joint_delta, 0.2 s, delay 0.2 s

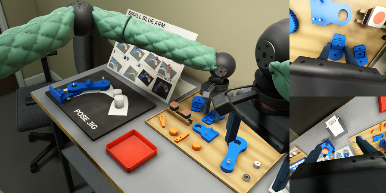R joints 112 71 -86 132 -69 103 -99, 526 -332 299, 0 0 -100, 32 95 0, 110. L joints 97 17 -107 79 99 -76 56, 878 -43 29, 0 0 -100, 8 100 0, 43. Torso joints 608. Base. Camera 160 -435 663, 56 59 -58, 73 -68 1

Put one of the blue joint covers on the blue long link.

L499501501501497504501460 B500500500
